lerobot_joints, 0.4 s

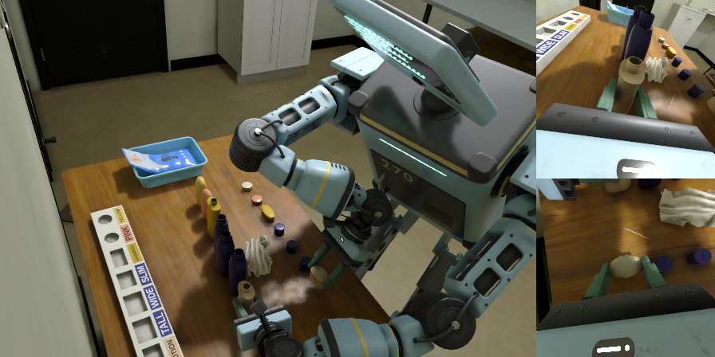R joints 118 7 -113 129 50 -102 141, 372 -38 756, 54 -14 -83, -26 -97 0, 52. L joints 87 2 -57 43 118 -74 87, 556 -98 744, -31 -90 -31, -95 33 0, 31. Torso joints 321. Base. Camera 989 350 1598, -56 -54 -62, -73 68 7
{"right_j1.pos": 118.3, "right_j2.pos": 6.7, "right_j3.pos": -112.8, "right_j4.pos": 129.2, "right_j5.pos": 50.4, "right_j6.pos": -101.7, "right_j7.pos": 141.2, "right_grip.pos": 48, "left_j1.pos": 86.8, "left_j2.pos": 1.9, "left_j3.pos": -56.9, "left_j4.pos": 43.0, "left_j5.pos": 117.7, "left_j6.pos": -73.9, "left_j7.pos": 87.0, "left_grip.pos": 29, "t1.pos": 321.5, "forward.pos": 0.0, "left.pos": 0.0, "turn_left.pos": 0.0}

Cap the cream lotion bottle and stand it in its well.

{"right_j1.pos": 127.4, "right_j2.pos": 15.4, "right_j3.pos": -104.7, "right_j4.pos": 127.3, "right_j5.pos": 59.4, "right_j6.pos": -98.3, "right_j7.pos": 129.6, "right_grip.pos": 39, "left_j1.pos": 86.8, "left_j2.pos": 1.9, "left_j3.pos": -56.9, "left_j4.pos": 42.9, "left_j5.pos": 117.7, "left_j6.pos": -73.9, "left_j7.pos": 86.9, "left_grip.pos": 20, "t1.pos": 321.9, "forward.pos": -0.1, "left.pos": 0.0, "turn_left.pos": 0.0}
